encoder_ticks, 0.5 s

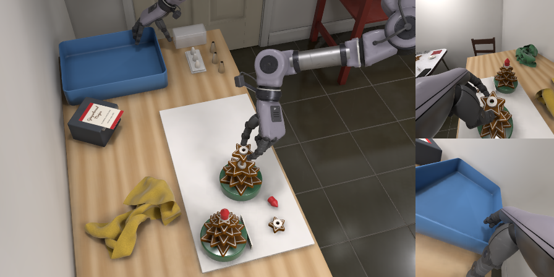R joints 34 -19 44 152 44 -160, 621 41 52, 0 0 -100, 100 0 0, 96, tips 15 -12 123, 26 105 124, 5 106 125, -16 106 122, -40 102 103. L joints -26 56 103 10 -77 145, 350 641 164, 43 11 -90, 37 -93 7, 18, tips 15 -23 124, 22 -68 126, 5 -45 63, -12 -43 56, -28 -40 51. Torso joints 717. Base. Camera 486 1317 1062, -3 -62 -78, -100 5 -1
2431,1833,2548,3780,2548,223,96,15,-12,123,26,105,124,5,106,125,-16,106,122,-40,102,103,1757,2685,3220,2158,1171,3694,18,15,-23,124,22,-68,126,5,-45,63,-12,-43,56,-28,-40,51,717,0,0,2048

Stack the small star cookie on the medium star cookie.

2431,1833,2548,3780,2548,223,96,15,-12,123,26,105,124,5,106,125,-16,106,122,-40,102,103,1821,2573,3133,2073,1212,3620,15,15,-24,124,22,-67,126,5,-45,63,-12,-43,56,-27,-40,51,717,0,0,2048
